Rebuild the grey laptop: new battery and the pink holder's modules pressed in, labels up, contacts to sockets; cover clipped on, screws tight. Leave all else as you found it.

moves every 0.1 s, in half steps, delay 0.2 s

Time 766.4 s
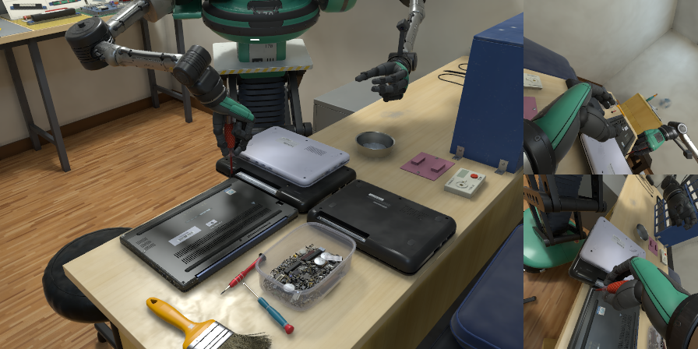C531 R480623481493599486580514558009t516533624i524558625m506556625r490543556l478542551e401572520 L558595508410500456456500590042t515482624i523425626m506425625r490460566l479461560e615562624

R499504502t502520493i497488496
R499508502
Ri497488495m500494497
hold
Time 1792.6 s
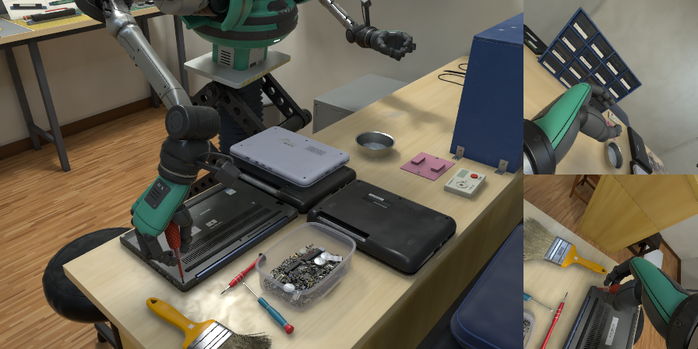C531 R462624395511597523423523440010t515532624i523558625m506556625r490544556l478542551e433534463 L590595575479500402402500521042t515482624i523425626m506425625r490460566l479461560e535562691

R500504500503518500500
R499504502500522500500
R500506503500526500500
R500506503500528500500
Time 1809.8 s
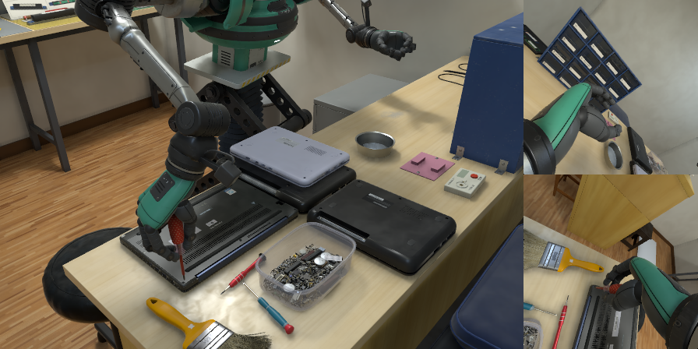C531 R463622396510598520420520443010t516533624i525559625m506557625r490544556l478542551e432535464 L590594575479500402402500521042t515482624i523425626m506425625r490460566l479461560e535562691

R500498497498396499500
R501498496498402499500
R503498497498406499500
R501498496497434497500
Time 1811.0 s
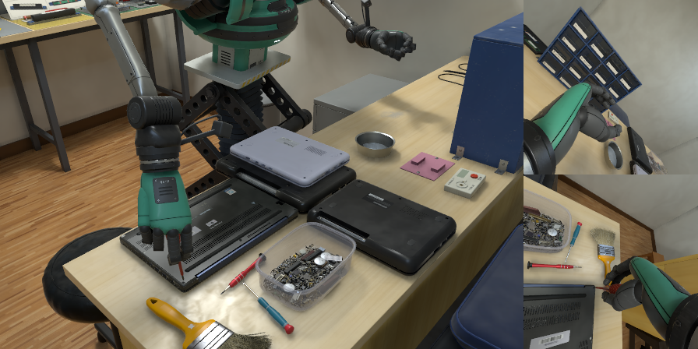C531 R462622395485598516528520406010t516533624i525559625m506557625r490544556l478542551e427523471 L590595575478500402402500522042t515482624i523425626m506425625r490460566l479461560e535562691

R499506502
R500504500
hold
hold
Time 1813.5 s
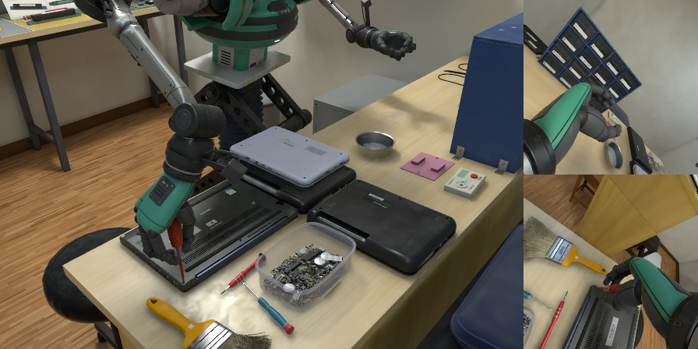C531 R462624396509598520423519439010t516533624i525559625m506557625r490544556l478542550e432533464 L590595575479500402402500521042t515482624i523425626m506425625r490460566l479461560e535562691

R500504503502568501500
R500504503502580501500
R500504503503584500500
R500506503501584498500
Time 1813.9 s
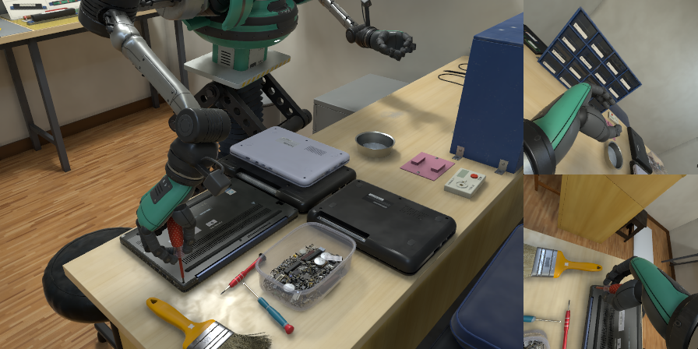C531 R463624396516598515406520471010t516533624i525559625m506557625r490544556l478542551e433542462 L590594575479500402402500521042t515482624i523425626m506425625r490460566l479461560e535562691

R500506503500574500500
R500504503502562501500
R502504501502540501500
hold
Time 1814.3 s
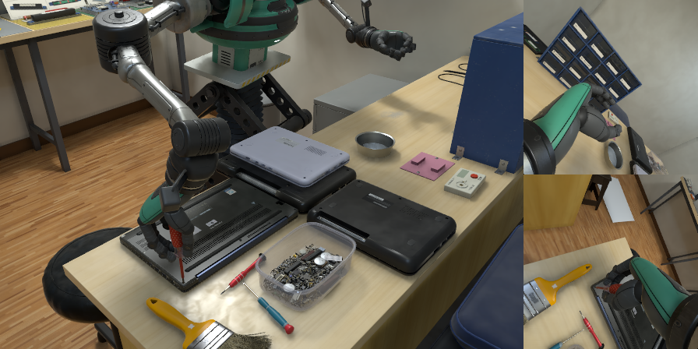C531 R463624396522597504406521528010t516533624i525559625m506557625r490544556l478542551e437557461 L590594575478500402402500522042t515482624i523425626m506425625r490460566l479461560e535562691

hold
hold
R500504500500512500500
R500506500500526500500
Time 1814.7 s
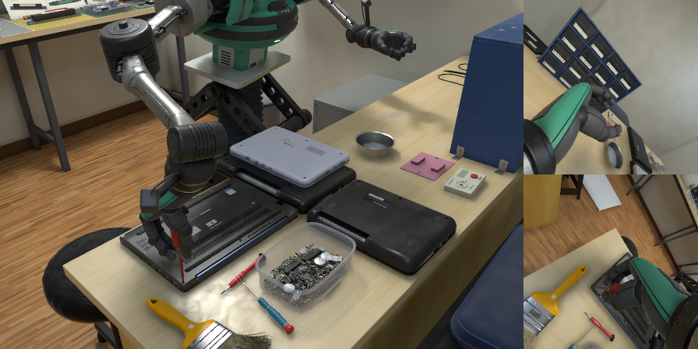C531 R463624396522597500412520544010t516533624i525559625m506557625r490544556l478542551e439560460 L590595575479500402402500521042t515482624i523425626m506425625r490460566l479461560e535562691

R500506500503542500500
R500504500503554500500
R502504501500568500500
R502506501500580500500
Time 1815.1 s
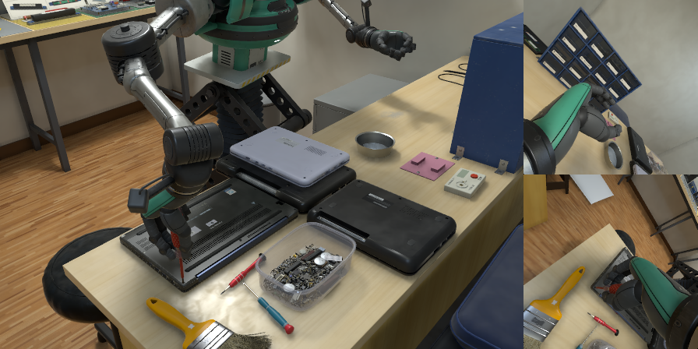C531 R463624396522597497421520558010t516533624i525559625m506557625r490544556l478542551e441562460 L590595575479500402402500521042t515482624i523425626m506425625r490460566l479461560e535562691

R500504500502584501500
R501504498503584500500
R501504498503576500500
R500506500500562500500
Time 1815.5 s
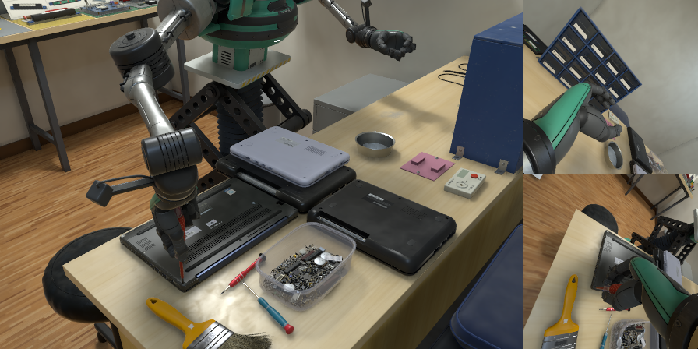C531 R463624396517597486462520590010t516533624i525559625m506557625r490544556l478542551e445565459 L590595575479500402402500521042t515482624i523425626m506425625r490460566l479461560e535562691

R499506502500540500500
hold
hold
R498492499
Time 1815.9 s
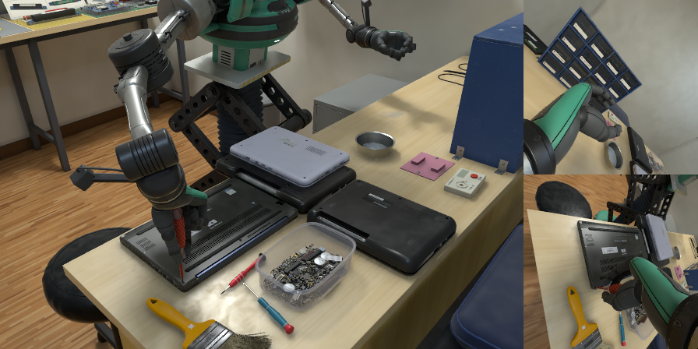C531 R463624396509597480504520598010t516533624i525559625m506557625r490544556l478542551e443565460 L590594575479500402402500521042t515482624i523425626m506425625r490460566l479461560e535562691

R498482499502494501500
R498484499500458500500
R499492502499418502500
R500498500499398502500
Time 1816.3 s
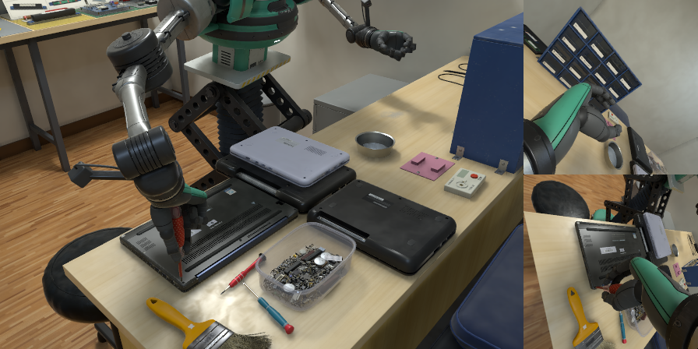C531 R463623395509598480504519598010t516533624i525559625m506557625r490544556l478542551e443564460 L590594574478500402402500522042t515482624i523425626m506425625r490460566l479461560e535562691

R498498499499394502500
R498500499500394500500
R498500499500394500500
R498500499499394502500
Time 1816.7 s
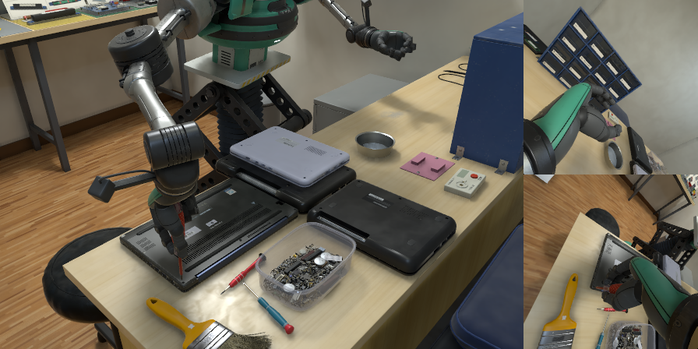C531 R463622396520598490443520579010t516533624i525559625m506557625r490544556l478542551e443563459 L590595575479500402402500521042t515482624i523425626m506425625r490460566l479461560e535562691

R498500499499394502500
R500500497500394500500
R501498498501394498500t500517494i498492497
R500498497498396499500
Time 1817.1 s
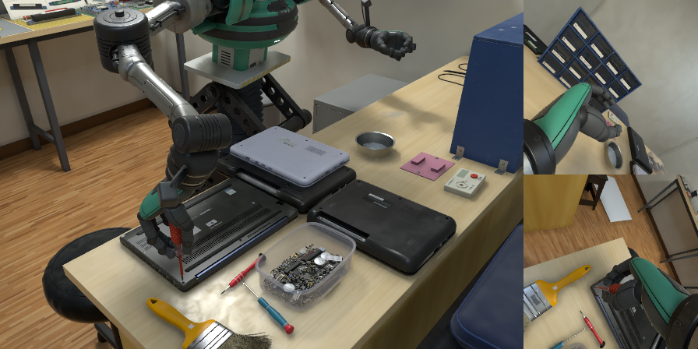C531 R463622396521598506403519516010t517533624i525559625m506557625r490544556l478542551e436553461 L590594575479500402402500521042t515482624i523425626m506425625r490460566l479461560e535562691

R500498497498396499500
R500498497498396499500
R500498497500394497500
R500498497500394497500
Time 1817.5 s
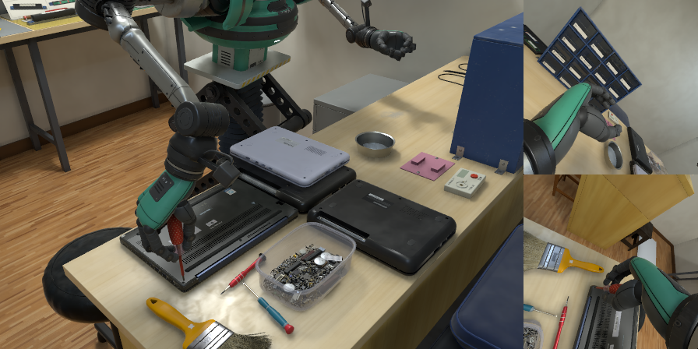C531 R463622395510597520420520444010t516533624i525559625m506557625r490544556l478542551e432534464 L590594575479500402402500521042t515482624i523425626m506425625r490460566l479461560e535562691

R500498497498396499500
R500498497497402497500
R501498496498408496500
R501498496498434499500
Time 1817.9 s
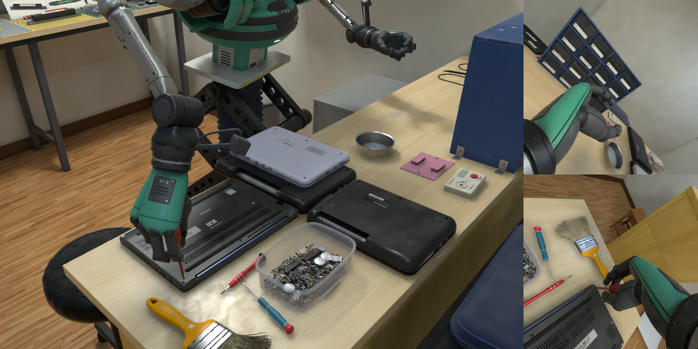C531 R462622395494597523482521404010t516533624i525559625m506557625r490544556l478542551e430524468 L590594575479500402402500521042t515482624i523425626m506425625r490460566l479461560e535562691

R501498496498470499500
hold
hold
R502504501
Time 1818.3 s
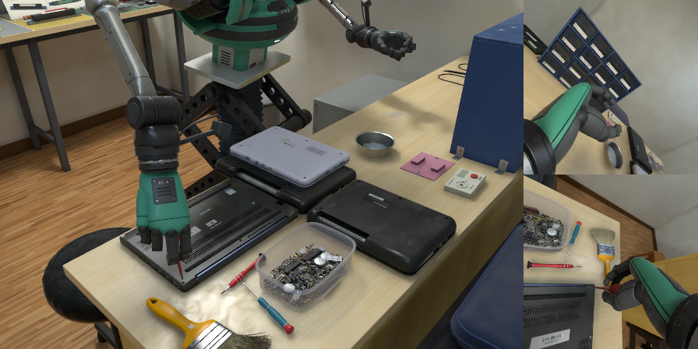C531 R462622394485597517528521406010t516533624i525559625m506557625r490544556l478542551e427523470 L590594575478500402402500522042t515482624i523425626m506425625r490460566l479461560e535562691

R502510501
R500512503
R500508500
hold
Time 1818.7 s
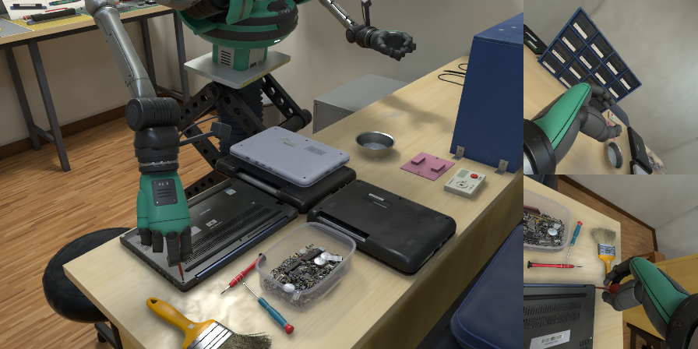C531 R462623395485597517528521406010t516533624i525559625m506557625r490544556l478542551e427524470 L590594575478500402402500522042t515482624i523425626m506425625r490460566l479461560e535562691

hold
hold
R499504502500508500500
R499504502500522500500
R499504502502538501500
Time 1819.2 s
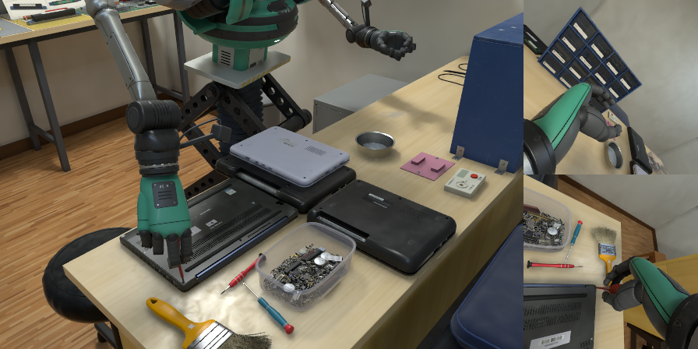C531 R462624394485597517528521406010t516533624i525559625m506557625r490544556l478542550e427524470 L590595575479500402402500521042t515482624i523425626m506425625r490460566l479461560e535562691

R499506502502552501500
R499506502502566501500
R499506504502578501500
R497504503500584500500
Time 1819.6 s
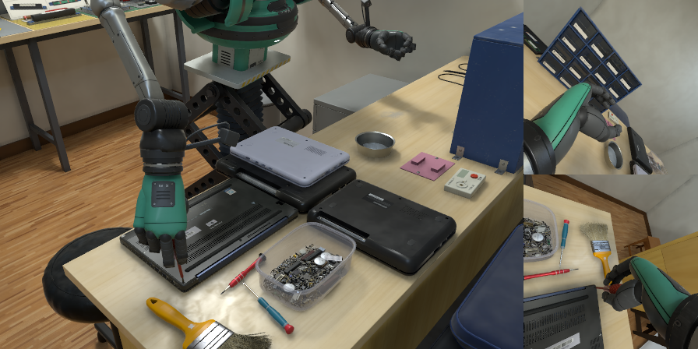C531 R462624395490597520504521402010t516533624i525559625m506557625r490544556l478542550e429523469 L590595575479500402402500521042t515482624i523425626m506425625r490460566l479461560e535562691

R499504502500584500500
R500506503503576500500
R500504503503564500500
R500504503502544501500
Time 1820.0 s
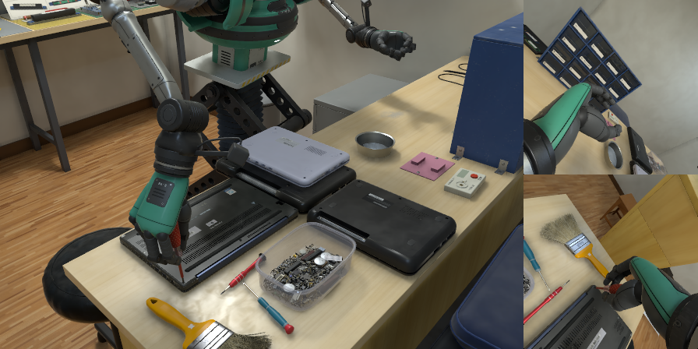C531 R462624395503598522450520416010t516533624i524559625m506557625r490544556l478542550e431527466 L590595575479500402402500521042t515482624i523425626m506425625r490460566l479461560e535562691

R500504500500522500500
R500504500
hold
hold
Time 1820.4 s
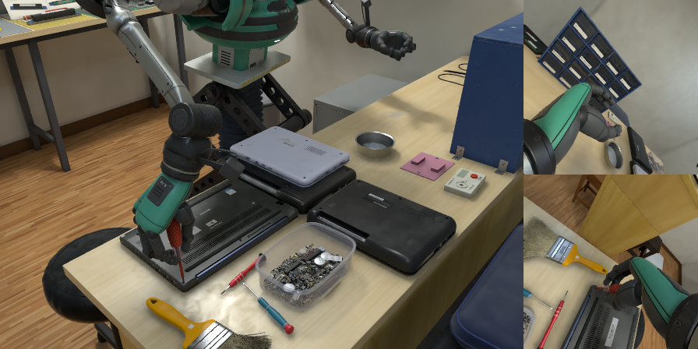C531 R462624396510597520425521437010t516533624i524559625m506557625r490544556l478542550e432531464 L590595575479500402402500521042t515482624i523425626m506425625r490460566l479461560e535562691

R500504500502508501500
R500506503502522501500
R500504503500538500500
R500504503500552500500
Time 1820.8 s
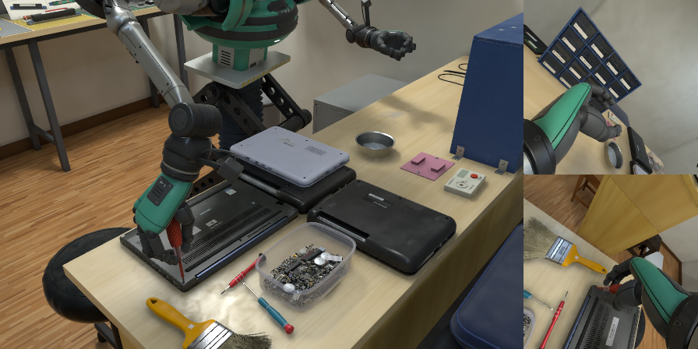C531 R462624396510597520424521439010t516533624i524559625m506557625r490544556l478542550e433532464 L590595575479500402402500521042t515482624i523425626m506425625r490460566l479461560e535562691

R500504503500566500500
R500504503500578500500
R500504503500584500500
R500504503502584501500
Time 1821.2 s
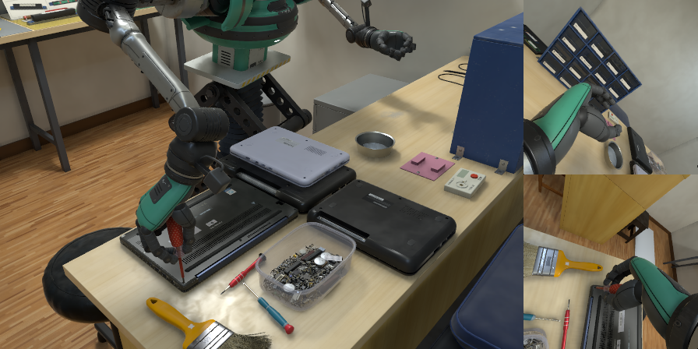C531 R462624396517598514407520469010t516533624i524559625m506557625r490544556l478542550e433539462 L590595575479500402402500521042t515482624i523425626m506425625r490460566l479461560e535562691

R502504504503576500500
R502504504500564500500
R502504504500544500500
R500504503502522501500
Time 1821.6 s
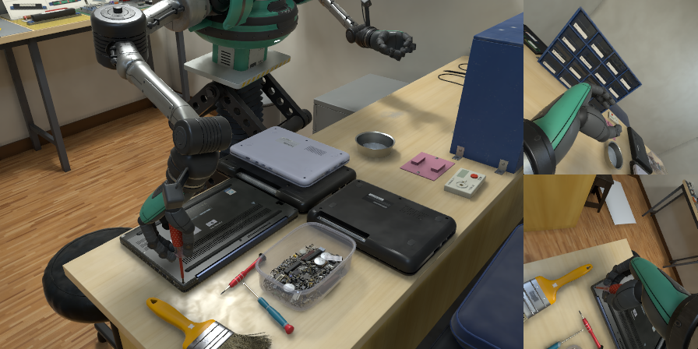C531 R463624396522597503406521525010t516533624i524559625m506557625r490544556l478542551e436555461 L590595575479500402402500521042t515482624i523425626m506425625r490460566l479461560e535562691

hold
hold
R500504500500502500500
R500504500500516500500
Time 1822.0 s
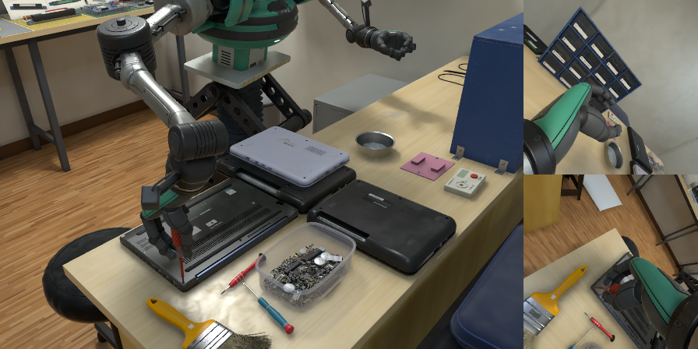C531 R463624397522598498412520544010t516533624i524559625m506557625r490544556l478542550e438559461 L590595575479500402402500521042t515482624i523425626m506425625r490460566l479461560e535562691

R500506500500530500500
R502504501500546500500
R502504501503558500500
R501504498503572500500
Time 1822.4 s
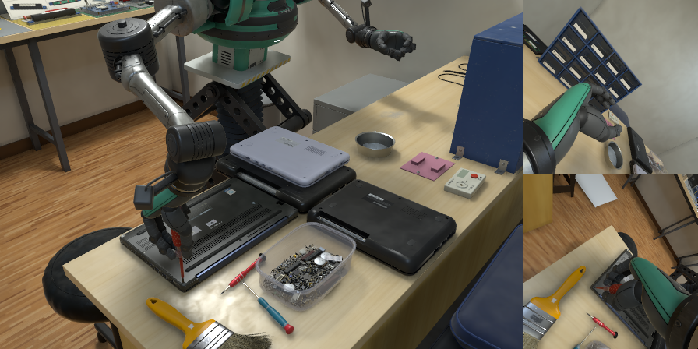C531 R463624396522598496418521553010t516533624i524559625m506557625r490544556l478542550e439560460 L590595575479500402402500521042t515482624i523425626m506425625r490460566l479461560e535562691

R503504500502582501500
R502504501500586500500
R502504501500582500500
R500504500503572500500
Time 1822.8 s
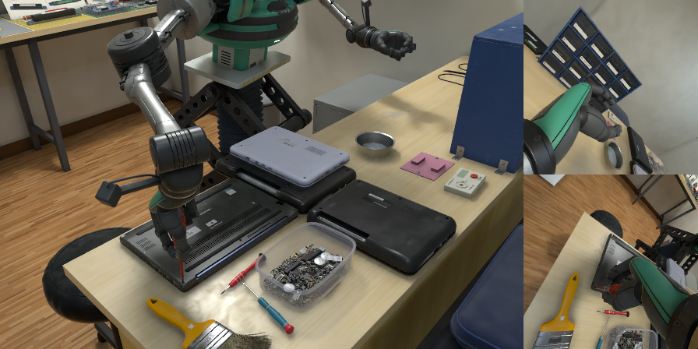C531 R464624396517598486453520586010t516533624i524559625m506557625r490544556l478542550e444564460 L590595575479500402402500521042t515482624i523425626m506425625r490460566l479461560e535562691

R501504498503556500500
R500504500500532500500
R500504500500512500500
hold
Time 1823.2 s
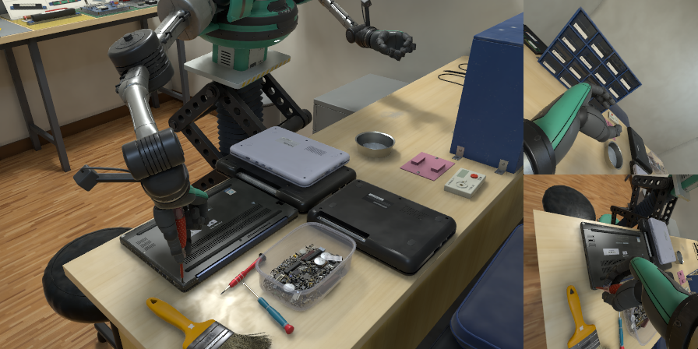C531 R464624396508598480501520598010t516533624i524558625m506557625r490544556l478542550e444565460 L590595575479500402402500521042t515482624i523425626m506425625r490460566l479461560e535562691

Rt502518494i498493498
hold
R499494502
R499484502500494500500
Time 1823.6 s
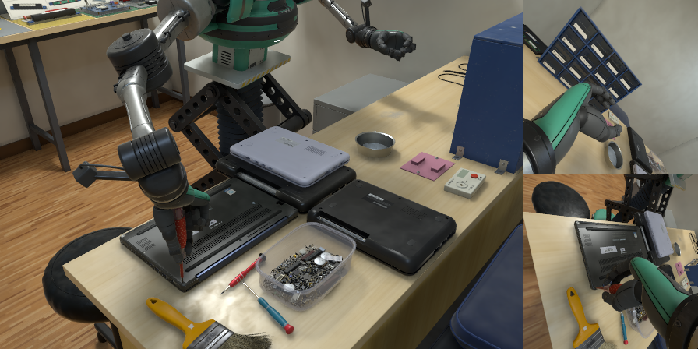C531 R464624396507598479506520598010t516533624i524559625m506557625r490544556l478542550e443565460 L590595575479500402402500521042t515482624i523425626m506425625r490460566l479461560e535562691

R497484500500458500500
R497492500500418500500
R500498500500398500500
R500500500500394500500
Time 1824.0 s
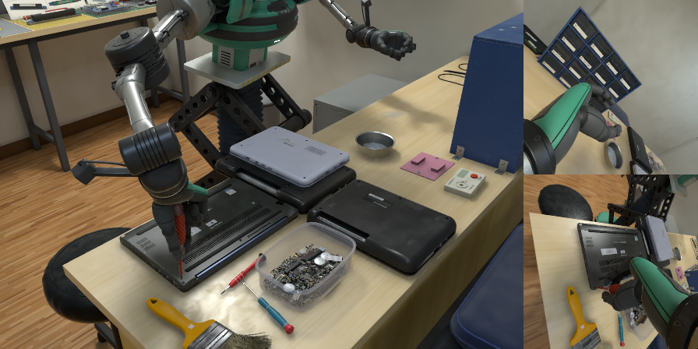C531 R463622396510598480494520598010t516533624i524559625m506557625r490544556l478542551e443564460 L590594575478500402402500522042t515482624i523425626m506425625r490460566l479461560e535562691

R497500500500394500500
R496500499500394500500
R497498497499394502500
R500498497500394500500
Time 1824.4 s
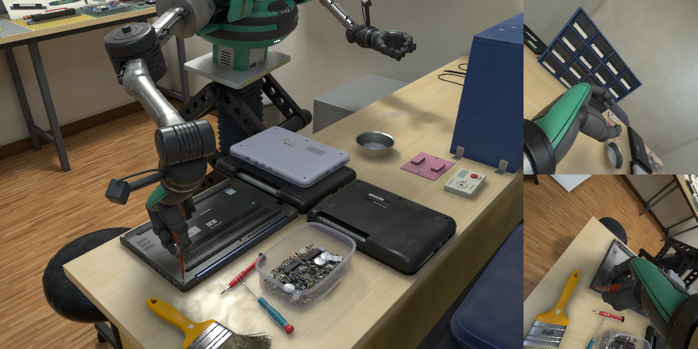C531 R464622396521598493428520567010t516533624i524559625m506557625r490544556l478542551e441561460 L590595575479500402402500521042t515482624i523425626m506425625r490460566l479461560e535562691

R500500497500394500500
R500500497500394500500
R498498499500396500500
R498498499500396497500
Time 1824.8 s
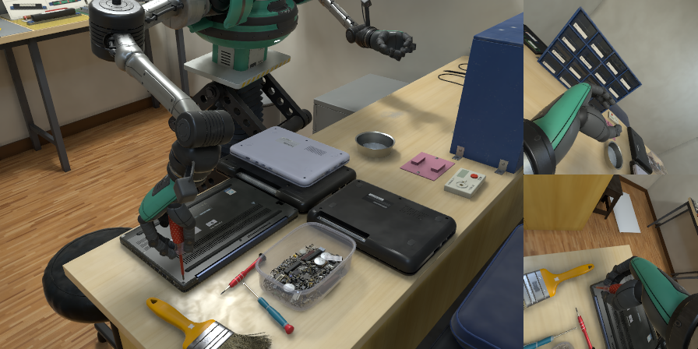C531 R463622396520598510402520497010t516533624i524559625m506557625r490544556l478542551e434548461 L590594575479500402402500521042t515482624i523425626m506425625r490460566l479461560e535562691

R500498497500396497500
R500498497498394499500
R500498497497394500500
R501498496498396499500
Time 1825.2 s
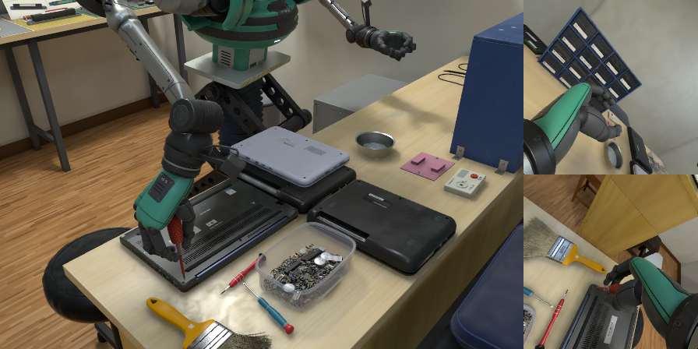C531 R463622396507597522432521430010t516533624i524559625m506557625r490544556l478542551e432529465 L590595575479500402402500521042t515482624i523425626m506425625r490460566l479461560e535562691

R501498496498400499500
R501498496497406497500
R501498496497436497500
R500498497498472499500
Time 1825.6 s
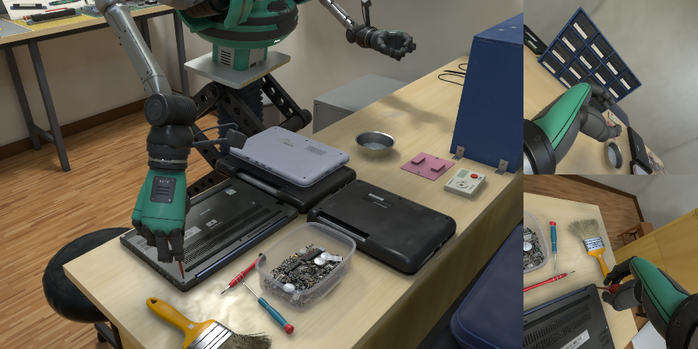C531 R462623396490597521499521402010t516533624i524559625m506557625r490544556l478542551e429522469 L590594575479500402402500521042t515482624i523425626m506425625r490460566l479461560e535562691

hold
hold
R503504497
R501508496
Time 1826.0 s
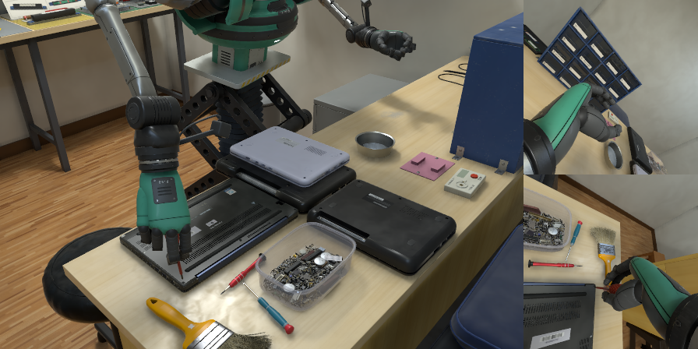C531 R462623395485597517528521406010t516533624i524559625m506557625r490544556l478542551e427523471 L590594575478500402402500522042t515482624i523425626m506425625r490460566l479461560e535562691

hold
R501502498
R500502500t500517494i498492497
R500504500
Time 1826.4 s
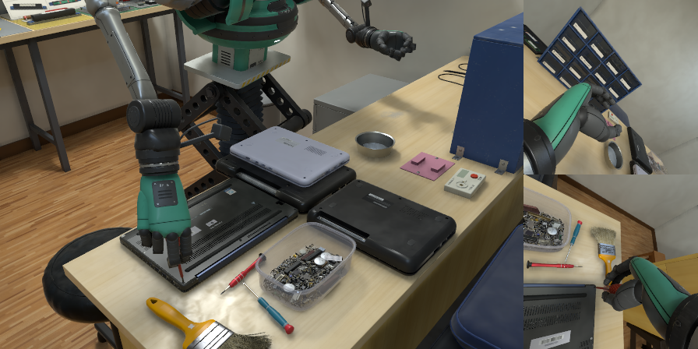C531 R462624394485597517528521406010t516533624i524559625m506557625r490544556l478542551e427524470 L590594575478500402402500522042t515482624i523425626m506425625r490460566l479461560e535562691

hold
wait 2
R500502503
hold
hold
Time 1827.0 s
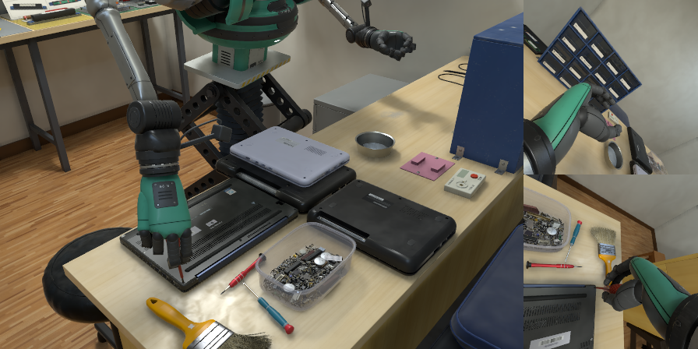C531 R462624394485597517528520406010t516533624i524559625m506557625r490544556l478542550e427524470 L590595575479500402402500521042t515482624i523425626m506425625r490460566l479461560e535562691

hold
R500502500500508500500
R499502502500522500500
R500504503500538500500
R500504503503552500500
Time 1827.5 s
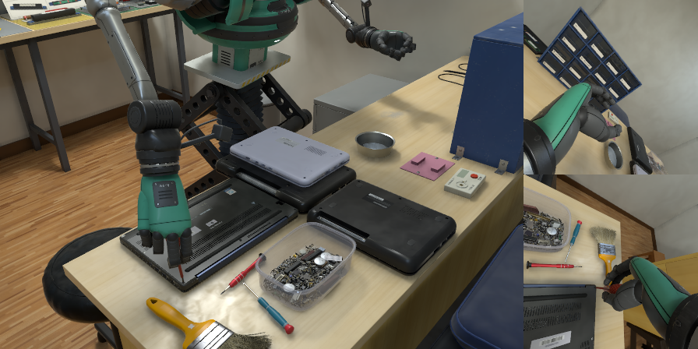C531 R462624395485598517526520405010t516533624i524559625m506557625r490544556l478542550e427524470 L590594575479500402402500521042t515482624i523425626m506425625r490460566l479461560e535562691

R499504504503564500500
R497504503502578501500
R500506503502584501500
R500506503502584501500
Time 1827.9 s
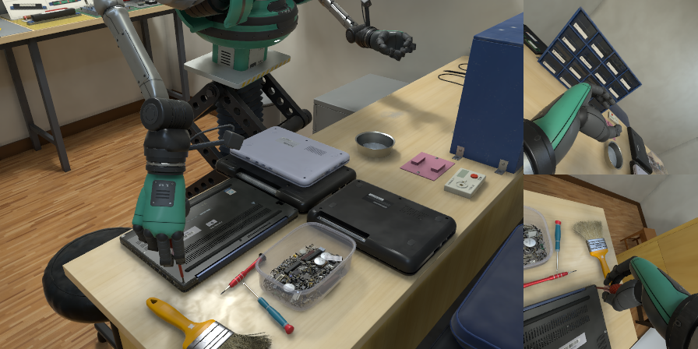C531 R462624395493597521492520402010t516533624i524559625m506557625r490544556l478542551e430523468 L590595575479500402402500521042t515482624i523425626m506425625r490460566l479461560e535562691

R499504502500576500500
R499504502500564500500
R499504502502544501500
R500504500502522501500
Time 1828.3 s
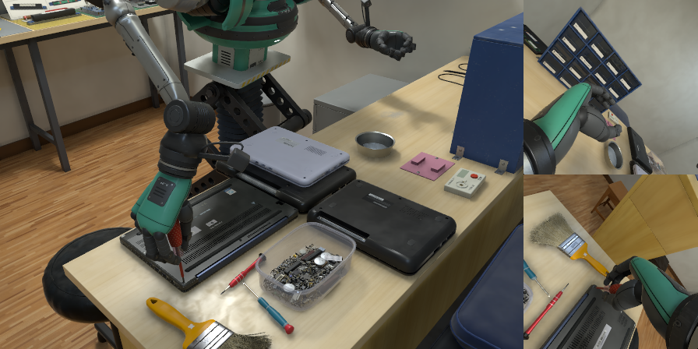C531 R462624396505598521439520423010t516533624i524559625m506557625r490544556l478542550e432528465 L590595575479500402402500521042t515482624i523425626m506425625r490460566l479461560e535562691

hold
hold
R500504500500502500500
R499506502500514500500
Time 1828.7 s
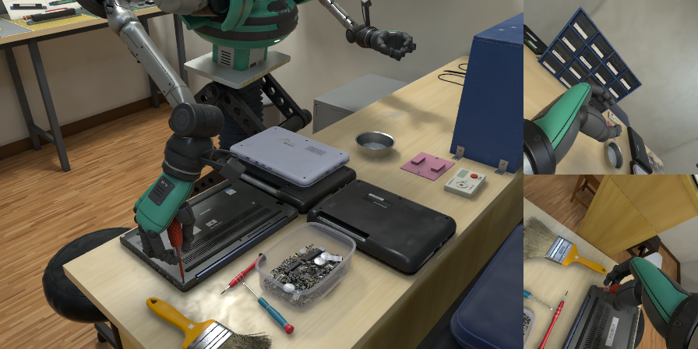C531 R462624396509598520425520437010t516533624i524559625m506557625r490544556l478542550e433531464 L590595575479500402402500521042t515482624i523425626m506425625r490460566l479461560e535562691

R499504502501530498500
R500504503501546498500
R502504501502558501500
R502504501502572501500
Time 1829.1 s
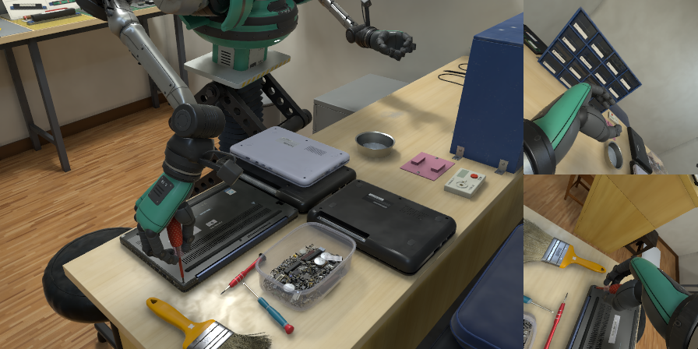C531 R462624396512598519419520445010t516533624i524559625m506557625r490544556l478542551e433533463 L590595575479500402402500521042t515482624i523425626m506425625r490460566l479461560e535562691

R500504503501582498500
R500506503501586498500
R500504503503582500500
R502504504502570501500
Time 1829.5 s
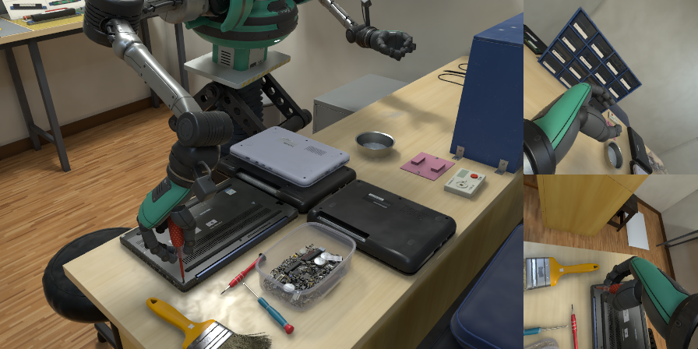C531 R463624396519597511403520490010t516533624i524559625m506557625r490544556l478542550e434546461 L590595575479500402402500521042t515482624i523425626m506425625r490460566l479461560e535562691

R502506504502556501500
R500504503502534501500
hold
hold
